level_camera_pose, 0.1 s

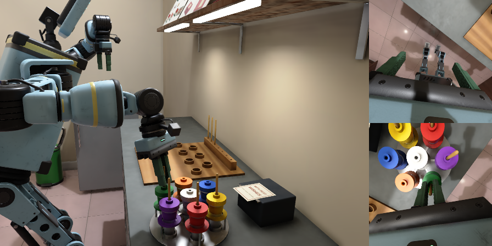R -47 333 675, 23 96 -15, -54 0 -84, 13. L -392 92 1393, 0 100 0, 57 0 -82, 110. Base. Camera 456, 0 26 97, 100 -1 0
R488583419523596485446500416013 L402523598500600500557500418110 B500500500

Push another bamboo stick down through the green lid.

R488578419522597486446500416026
